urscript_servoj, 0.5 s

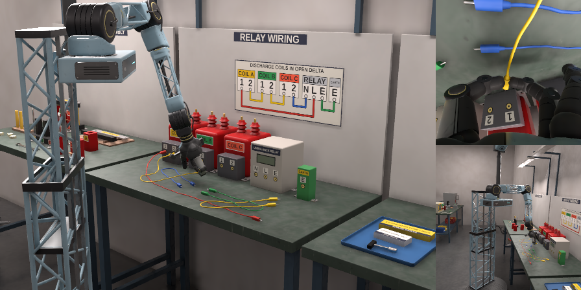R joints -77 83 -21 109 -14 -30 -22, 410 455 43, 29 23 -93, -40 91 10, 6, tips 0 -19 157, 30 111 167, 0 10 160, -30 102 173. Torso joints 930. Base. Camera 459 -1898 763, 1 97 -24, 100 -1 0
servoj([-1.3487, 1.4498, -0.3660, 1.9075, -0.2479, -0.5262, -0.3775])
rq_move(245)
set_thumb([0.000, -0.019, 0.157])
set_index([0.030, 0.111, 0.167])
set_middle([0.000, 0.010, 0.160])
set_ring([-0.030, 0.102, 0.173])
set_torso([0.930])
set_base([0.000, 0.000, 0.0000])

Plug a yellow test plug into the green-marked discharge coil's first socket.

servoj([-1.2758, 1.3306, -0.3071, 2.0065, -0.5189, -0.8214, -0.4347])
rq_move(255)
set_thumb([0.000, -0.001, 0.146])
set_index([0.030, 0.096, 0.175])
set_middle([0.000, -0.018, 0.139])
set_ring([-0.030, 0.097, 0.176])
set_torso([0.929])
